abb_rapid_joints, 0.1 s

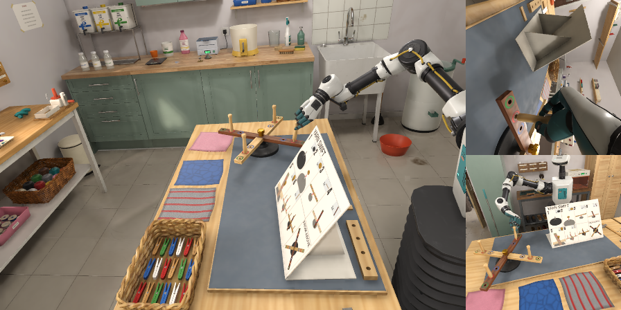R joints -34 125 86 24 41 15, 591 -381 162, 69 0 -73, 2 100 1, 3, tips 15 33 124, 16 57 125, 7 45 63, -11 43 56, -22 42 51. Torso joints 277. Base. Camera 402 832 770, 33 -79 -51, -94 -33 -10
MoveAbsJ [-33.7,125.2,86.3,24.2,40.5,15.5], vmax, fine, tool0;
g_MoveTo 3.1;
Set_thumb [15.1,33.0,124.0];
Set_index [15.9,57.3,125.3];
Set_middle [6.9,44.9,63.2];
Set_ring [-10.5,42.9,55.6];
Set_little [-22.1,41.7,50.9];
Set_torso [276.6];
Set_base [0.0,0.0,0.0];

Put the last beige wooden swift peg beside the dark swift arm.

MoveAbsJ [-38.2,130.8,79.0,24.3,47.3,22.9], vmax, fine, tool0;
g_MoveTo 0.0;
Set_thumb [16.5,44.0,120.8];
Set_index [17.7,45.2,120.8];
Set_middle [6.8,45.0,63.2];
Set_ring [-10.3,42.8,55.6];
Set_little [-21.6,41.7,50.9];
Set_base [-0.1,0.1,0.0];
